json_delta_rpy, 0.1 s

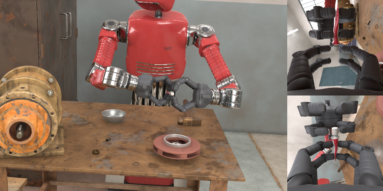R 689 65 181, -20 95 -26, 25 -21 -95, 7, tips 18 -11 131, 18 12 131, -18 9 131, -18 -7 131. L 757 59 200, 18 -98 7, 25 -3 -97, 21, tips 18 19 131, 18 -18 130, -18 -18 130, -18 17 130. Camera 2022 -14 561, -96 -2 -28, -4 100 5

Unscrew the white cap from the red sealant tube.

{"right": {"position": {"x": 0.2, "y": 0.2, "z": 1.0}, "rotation": {"roll": 5.4, "pitch": 1.0, "yaw": 1.4}, "grip": 0.00}, "left": {"position": {"x": 0.7, "y": 0.1, "z": -0.1}, "rotation": {"roll": -5.3, "pitch": -1.3, "yaw": -1.2}, "grip": 0.16}}
